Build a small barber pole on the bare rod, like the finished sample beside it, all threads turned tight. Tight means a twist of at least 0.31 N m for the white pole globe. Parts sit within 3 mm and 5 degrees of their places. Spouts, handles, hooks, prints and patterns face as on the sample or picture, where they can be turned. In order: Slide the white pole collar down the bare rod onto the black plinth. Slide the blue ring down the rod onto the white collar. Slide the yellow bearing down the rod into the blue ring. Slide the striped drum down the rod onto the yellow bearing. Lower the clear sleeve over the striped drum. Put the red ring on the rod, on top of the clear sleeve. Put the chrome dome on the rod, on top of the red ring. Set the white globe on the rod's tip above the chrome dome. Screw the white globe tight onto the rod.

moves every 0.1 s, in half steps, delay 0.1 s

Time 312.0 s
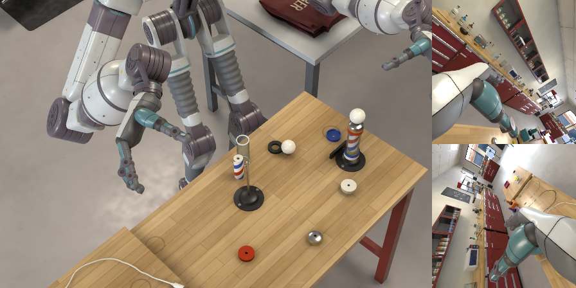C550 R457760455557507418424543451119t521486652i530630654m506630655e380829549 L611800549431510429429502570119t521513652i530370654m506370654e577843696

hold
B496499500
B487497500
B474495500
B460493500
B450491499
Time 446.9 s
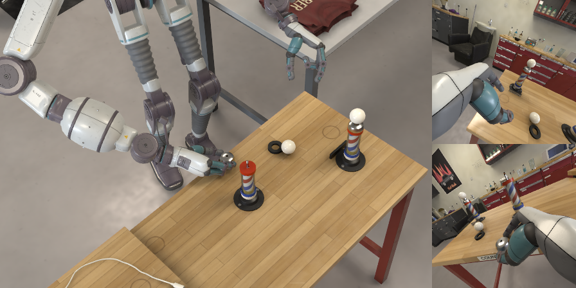C550 R486888557575549544556489418026t521526653i522591655m509554593e332820590 L550853609485564425402500520039t522483654i521402655m509446593e602765723

Rt500504500i501492500
Rt500503499i500494498
Rt501507498i501491497m500500497
Rt501511498i501488497m500499496
Rt501511498
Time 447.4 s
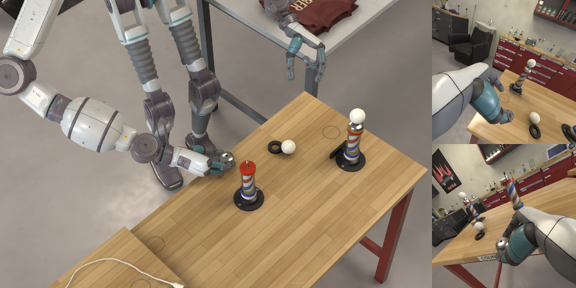C550 R486888558575549545556489418023t521527653i523588655m509554592e332820590 L550853609485564425402500520039t522483654i521402655m509446593e602765723

Rm500500496
Rm500500496
Rm500500496
Rm500500496
R500500500
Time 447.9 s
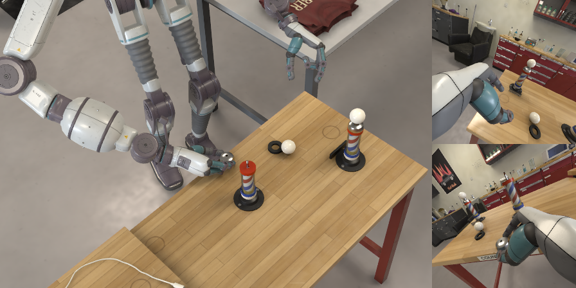C550 R486888558575549545556489418022t522528653i523587655m509554585e332820590 L550853609485564425402500520039t522483654i521402655m509446593e602765723

R500498500m500500496
R500494500
R500490500t501509498i501491498m500501497
R504486498t501505499i501494499
R508484493t500504499i500495499m500501500
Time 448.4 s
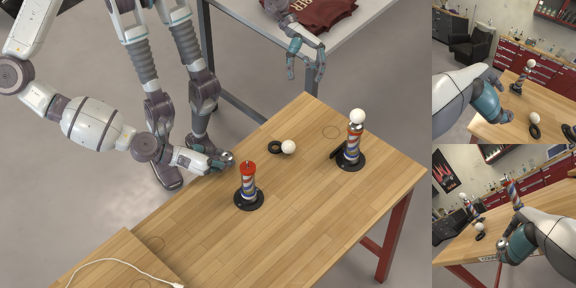C550 R486886558575550545556489418023t522528653i522587655m509554580e332819589 L550853609485564425402500520039t522483654i521402655m509446593e602765723

R511484488m500501502
R515486484m500500502
R513492487m500500502
R506496492t501507499i501494499
Rt501508499i501493499m500500499
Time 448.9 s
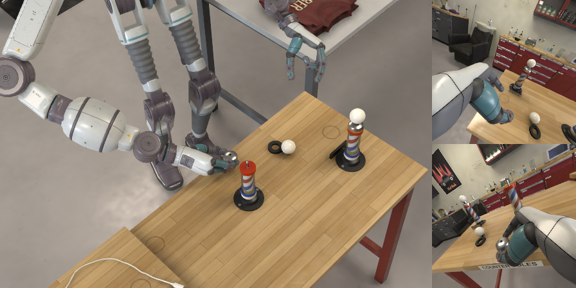C550 R489883554574550545556489418024t521527653i522587655m509555582e334816585 L550853609485564425402500520039t522483654i521402655m509446593e602765723

Rt501509499i501492499
Rt501510499i501491499m500501498
R500494500t500505499i500495499
R501484498i501495499m500500501
R501464496500506500500
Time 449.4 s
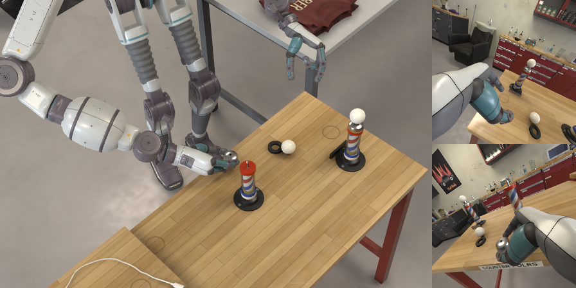C550 R489882555575549545556489418024t521528653i522588655m509556580e334816584 L550853609485564425402500520039t522483654i521402655m509446593e602765723

R502442494500514500500m500499502
R503422490500522500500
R506410482500530500500e477462485
R511404476500534500500e485464481
R513406470498536499500t501507499i501493499e495474481
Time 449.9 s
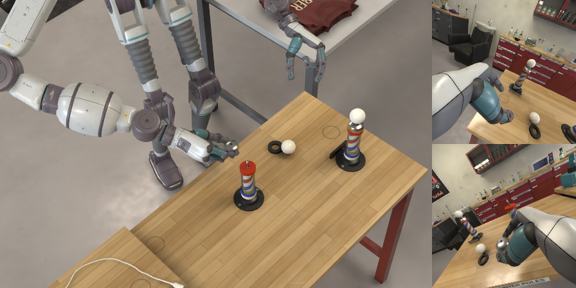C550 R490863550582550530540489409024t521527653i523588655m509555582e329808581 L550853609485564425402500520039t522483654i521402655m509446593e602765723

R516412462498536499500t501508499i501492499m500501498
R518418453500536500500t501509499i501491498
R524428443500536500500t501510499i501490498m500501497
R529442432500536500500t501511498i501489498e547518478
R530462427500534500500e557526481
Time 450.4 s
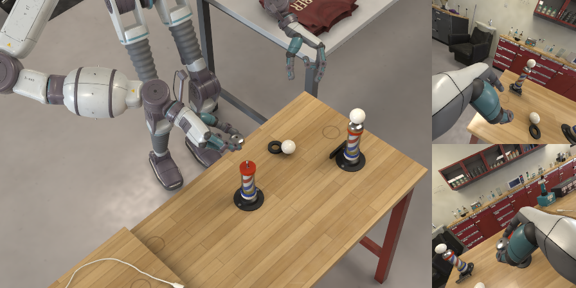C550 R495841537587550501507489401024t521527653i522587655m509556580e331805575 L550853609485564425402500520039t522483654i521402655m509446593e602765723

R530486427500532500500e560536488
R524506443498526499500e554538496
R515514464498518499500
R508510483498510499500
R504508495t501508499i501491498
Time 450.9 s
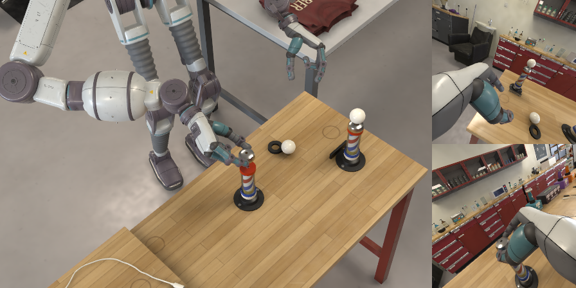C550 R501839522585549482486489402023t521528653i522587655m509556579e344812572 L550853609485564425402500520039t522483654i521402655m509446593e602765723

R501502498499502502500t501505499i501494499
Rt501504499i501495499m500499501
Rm500499502
R502504501m500499503
R500510503
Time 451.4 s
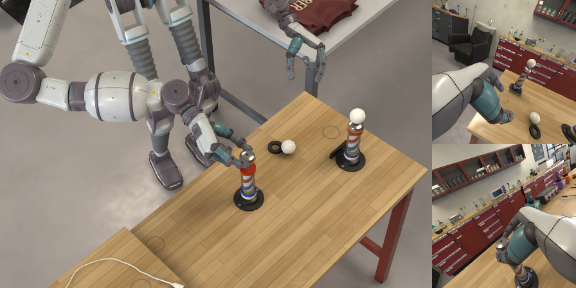C550 R501840521585550480484489402024t522527653i522587655m509555580e346813573 L550853609485564425402500520039t522483654i521402655m509446593e602765723

R499514502t500506499
R499516502t500507499i500494499
R500518500t500508499i500492499m500501499
R500522500t501509499i501491499m500501498
R500522500t501508499i501492499m500501497
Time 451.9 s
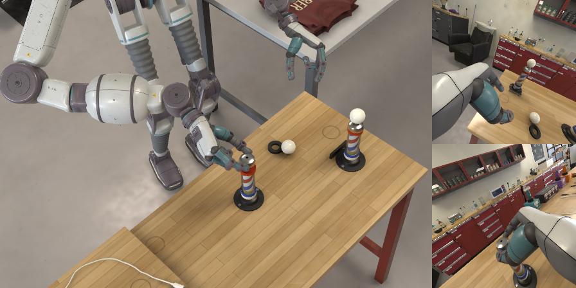C550 R501844521585550480484489402023t521527653i522588655m509555582e346815574 L550853609485564425402500520039t522483654i521402655m509446593e602765723

R500522500t501505500i501495499m500500499
R500522500m500499501e500504503
R500518500t500505499m500499502
R500510500m500500502
hold
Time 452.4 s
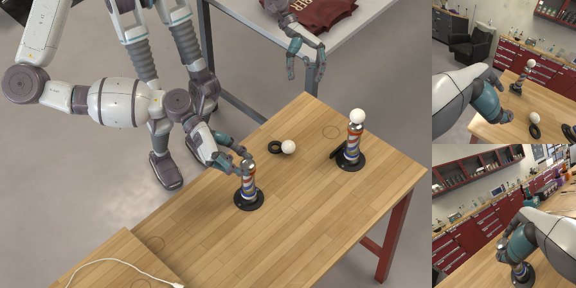C550 R501849521585549480484489402024t522527653i522587655m509555581e347817576 L550853609485564425402500520039t522483654i521402655m509446593e602765723

hold
Rt500504499i500497499m500500501 L489502504t500498500i500501500
R500498500t500501500i500499500m500499500 L474506511500496500500t500496500i501504500
Rt500499500i500501500m500500499 L452512514502490501500t500499500i500501500
Rm500500499 L433520509502482501500
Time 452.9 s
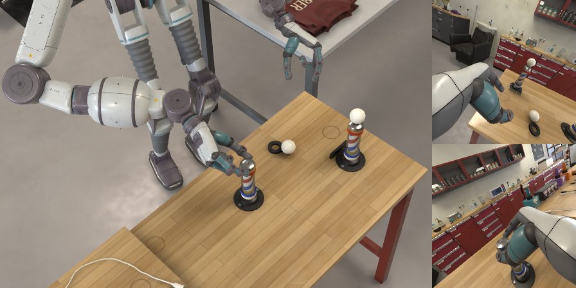C550 R501849522585549480484489402025t521527653i522588655m509555582e347817576 L547854610486564424402500518035t522481654i522404655m509446593e602766721

Rt500499500 L428526485503476500500e477584385
Rt500499500i500501500 L432528461503472500500e464596369
Rt500497500i499503500 L452524448500476500500e456598413
Rt500494500i499507500m500499504 L470518450500480500500e451602475
Rt500491500i499508500m500499507 L485514453501482498500e448602506
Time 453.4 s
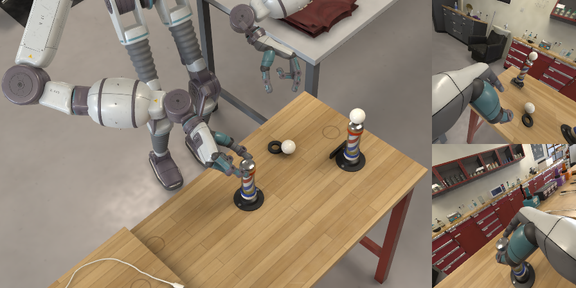C550 R501850521585550480484489402027t521525653i522590655m509555581e347817576 L532859604501565424400499499036t522481654i521403655m509446593e595788697

Rt500493500m500499508 L488514453500482500500e443598502
R492498501t500497500m500500507 L490518434500476500500e427608487
R482494501 L494520412502468501500e410614466
R462486496503504500500t500501500m500500503 L500520402502464501500e398610450
R443482492504508501500 L504520400501464498500e388602445
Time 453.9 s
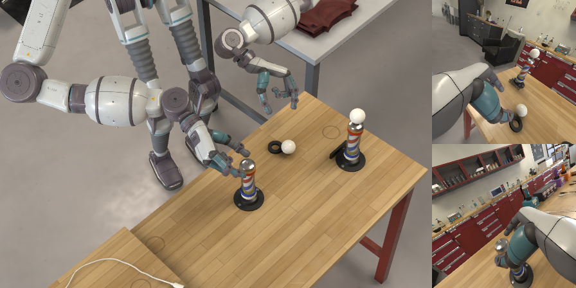C550 R499848522585550480484489402038t521517653i521597655m509554591e345816576 L530864588516567427403499477036t522481654i521403655m509446593e577816694

R429480474505512504500m500500501 L508520410501468498500e389588448
R424486455506516505500 L509522422500472500500e397572454
R426496441508518506500 L510522444498478499500e420550467
R430506434508518506500 L505516466500486497500e446530479
R431510429508518506500 L504510485498494499500e472514491
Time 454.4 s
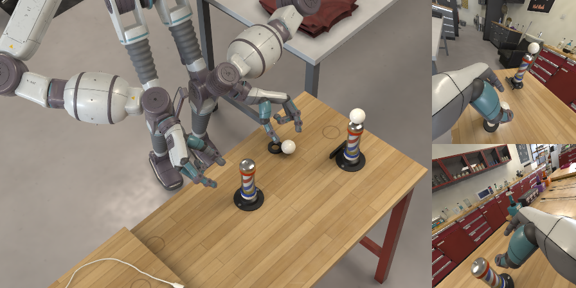C550 R479846511579554472470494405038t521518653i521598655m509554593e334807576 L533871566536568436413500450036t522481654i521403655m509446593e550837681

R432516431508520506500 L501504496498498499500
R429520435507520508500e485478496
R426524441508520509500e482478497
R428522453508518506500e480480500
R436524469506516505500e482484504
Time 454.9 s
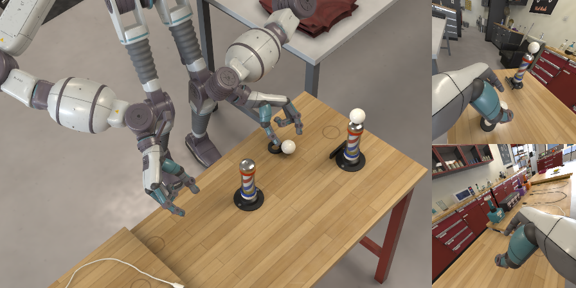C550 R459851493570561463454499411038t521518653i521598655m509554593e328800575 L534871565538568437414500449036t522481654i521403655m509446593e547839680

R449516481504512505500
R468508493503508502500
R483508499
hold
hold
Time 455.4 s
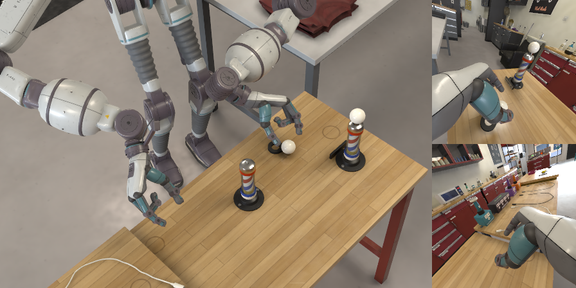C550 R449855489566564460448501415038t521518653i521598655m509554593e324797576 L534871565538568437414500449036t522481654i521403655m509446593e547839680

hold
L500512500e484514511
L500526500e467526520
L500540500e458532526
L500542500t500498500i500502500e456530524
L499540502t499495500i500505500e463524522
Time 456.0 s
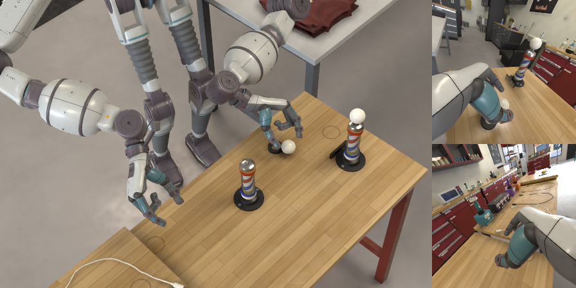C550 R449855489566564460448501415038t521518653i521598655m509554593e324797576 L534876565538568437414500449036t522481654i521403655m509446593e541843684

L500528500e473516515
L500514500t500495500i501505500e485508506
Lt500495500i500506500
Li500506500
Lt500495500i500506500
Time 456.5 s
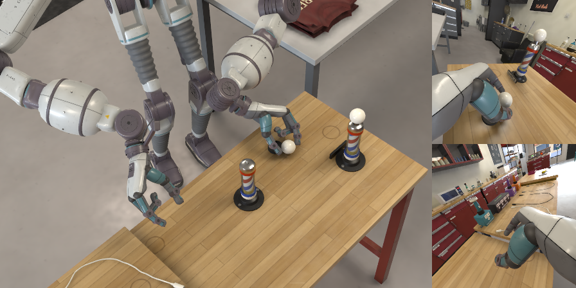C550 R449855489566564460448501415038t521518653i521598655m509554593e324797576 L534883565538568437414500449027t521475654i522409655m509446593e535847687

Lt500499500i500501500
Lt501491498i501509498m500500499
Lt502483496i503517496m500500496
Lt502476494i504524494
L500498500m500500496
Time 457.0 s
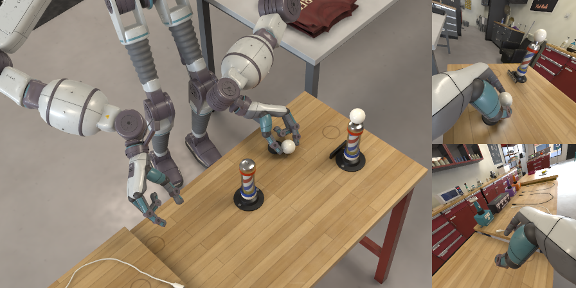C550 R449855489566564460448501415038t521518653i521598655m509554593e324797576 L534883565538568437414500449022t521472653i523413655m509446590e535847687

L498488499t502476494i503524493m500500496e493502502
L500476497m500500496e486506505
L495458494500504500500m500500496e476512509
L488440486500510500500e463518512
L479422474500516500500m500500496e447522507
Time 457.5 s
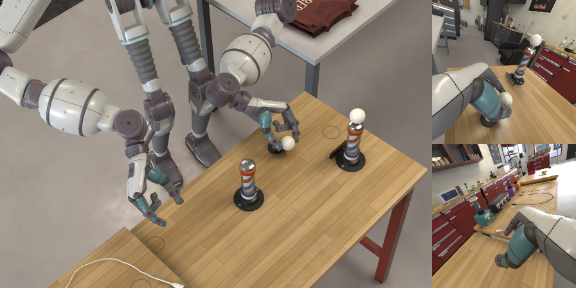C550 R449855489566564460448501415038t521518653i521598655m509554593e324797576 L533878564537568436413500450021t521471653i522414655m509446585e532848688

L474414465500518500500e440522497
L470414457498520499500m500500496e461510478
L466418452498520499500e492496461
L463422446498520499500m500499498e506486449
L458428443498522499500e505484444
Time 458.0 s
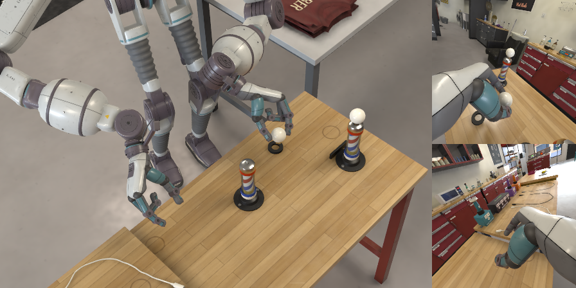C550 R449855489566564460448501415038t521518653i521598655m509554593e324797576 L525853552524568431406500467021t521471653i522414655m509445579e522852684

L455434438498522499500e502482441
L451440435498522499500e497482438
L449444431499522502500e493480437
L449456431499522502500e492478438
L453468434500520500500e491480446
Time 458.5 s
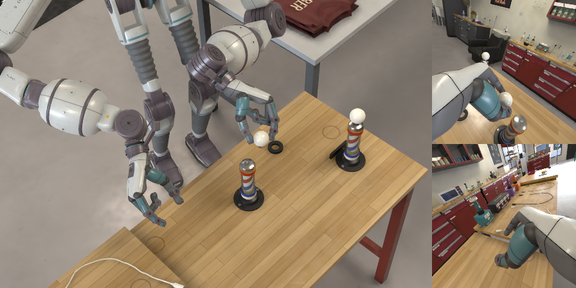C550 R449855489566564460448501415038t521518653i521598655m509554593e324797576 L513838537511568428401500485022t521471653i522414655m509445579e522847667

L458482443500516500500e488484456
L470496460500512500500e492490474
L483506477499508502500e497496490
L493508492
hold
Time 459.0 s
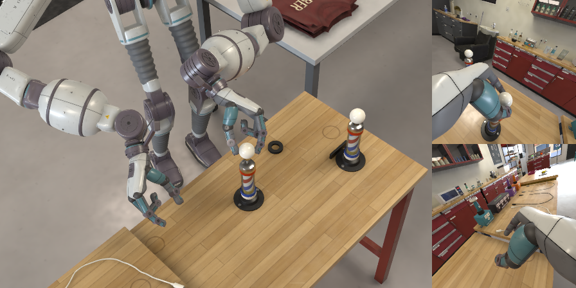C550 R449855489566564460448501415038t521518653i521598655m509554593e324797576 L503835523501568427400500498022t521471653i522414655m509445579e520843657

hold
hold
L503508500
L503514500
L503518500
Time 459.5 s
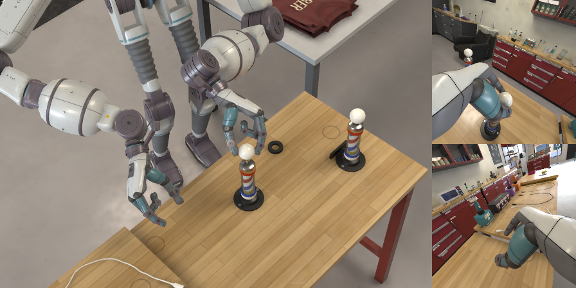C550 R449855489566564460448501415038t521518653i521598655m509554593e324797576 L503835523501568427400500498022t521471653i522414655m509445579e520843657

L500516500
L500516500
L500514500
hold
hold
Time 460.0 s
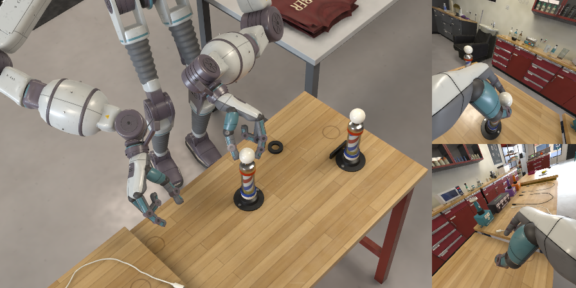C550 R449855489566564460448501415038t521518653i521598655m509554593e324797576 L503840523501568427400499498022t521471653i522414654m509445579e519844659

hold
L503502500500510500500t504476494
L506502499498520499500
L506502499500528500500
L507502498500534500500
L507502498500534500500e539498535
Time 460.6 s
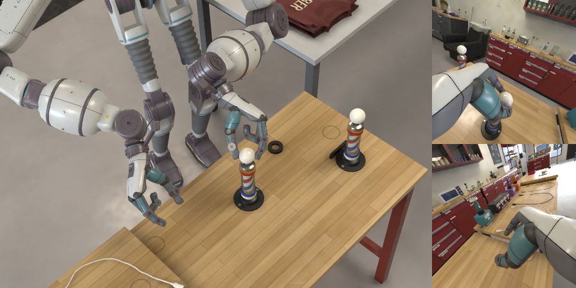C550 R449855489566564460448501415038t521518653i521598655m509554593e324797576 L503840523492568427401500511022t522472653i522414654m509445579e525844663

L502500497500532500500e460532545
L501500496500526500500e389554546
L502500497497518500500e365552535
L500496497497514500500e341540520
L501500498498512499500t501482496i502517496e324526509
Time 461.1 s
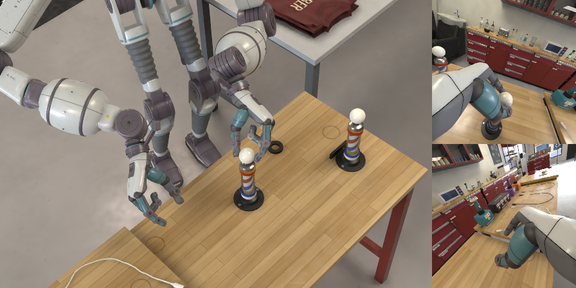C550 R449855489566564460448500415038t521518653i521598655m509554593e324797576 L503840523473568432407500536022t522472653i522414654m509445579e512851673

L503502500t501494499i501506499e375510503
L502500501t501500500i500499500e447502500
Lt500501500
L501500498t500501500
Li500499500
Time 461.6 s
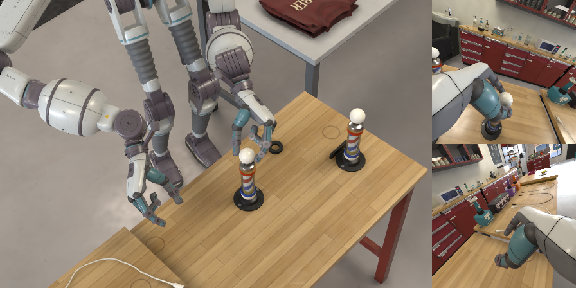C550 R449855489566564460448501415038t521518653i521598655m509554593e324797576 L504840523470568433409500541024t522473653i522413655m509445579e487855673

Lt500502500i499497500
Lt500506500i499493500m500501504
L500500500503500500500t499508500i499492500m500502508
L498498499510500497500t499506500m500501511e525494484
L498494496518498493500t500502500e551488469
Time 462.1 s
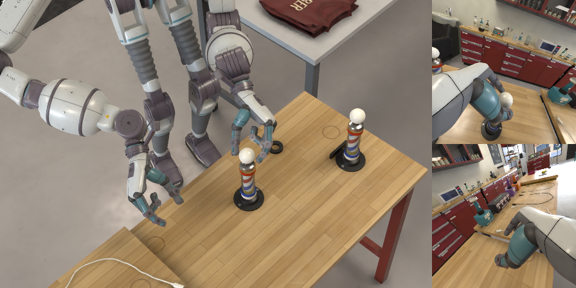C550 R449855489566564460448501415038t521518653i521598655m509554593e324797576 L504840523470568433409500541031t522478653i522408655m509445581e487855673

L499492494526496489500m500499506e562478452
L496492495530498487500t500499500i500499500e562472439
L496492495533498487500m500500502e561466433
L496492495534498488500m500500501e555460428
L498490493534498485500e540456428
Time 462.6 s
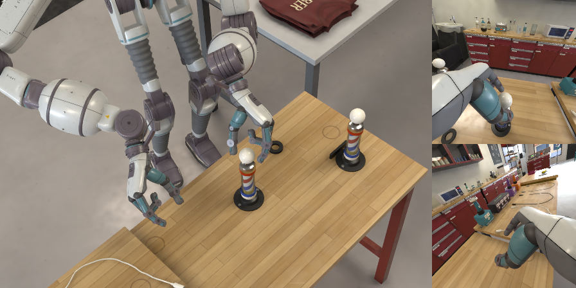C550 R449855489566564460448501415038t521518653i521598655m509554593e324797576 L503839522479584450408500538036t522481653i521403654m509446592e502849661

L498494493534498485500m500500501e526456429
L496498492534496488500e517456432
L496498492534496488500e511456433
L495498494533498487500e509456436
L495498494533498487500e503456440
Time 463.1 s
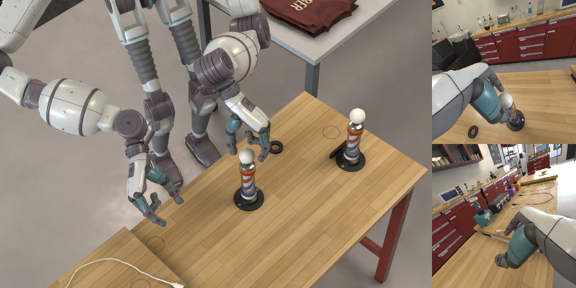C550 R449855489566564460448500415038t521518653i521598655m509554593e324797576 L503838522491597477406499535036t521481653i521403654m509446593e509837643

L498496493528498489500e499458449
L498498496523498490500
L498500499514498495500
hold
hold
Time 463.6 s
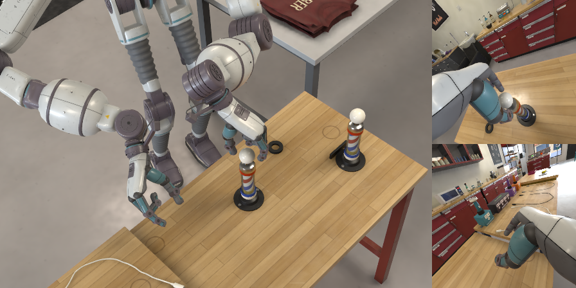C550 R449855489566564460448501415038t521518653i521598655m509554593e324797576 L503838521500600500406500533036t521481653i521403654m509446593e509829631

hold
L501500498
Lt500498500i500502500
L500502497t500495500i500505500
L501502496
